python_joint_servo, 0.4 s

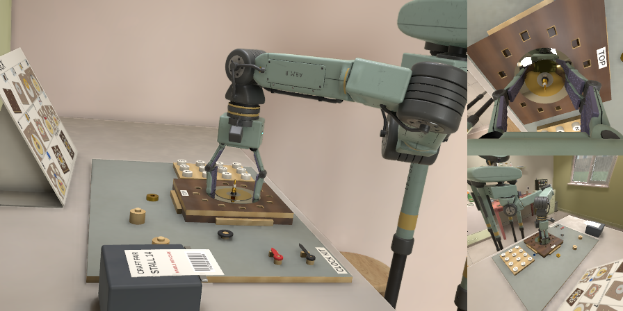R joints -68 109 80 123 69 87 -124, 611 19 50, 0 0 -100, 93 -38 0, 81. Torso joints 618. Base. Camera 890 1080 383, -24 -94 -24, -97 22 11
arm.servo_j([-1.189, 1.899, 1.399, 2.155, 1.203, 1.526, -2.168])
arm.gripper.move(0.081)
torso.move(0.618)
base.move(0.000, 0.000, 0.000)

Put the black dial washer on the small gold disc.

arm.servo_j([-1.234, 1.916, 1.348, 2.095, 1.162, 1.578, -2.083])
arm.gripper.move(0.041)
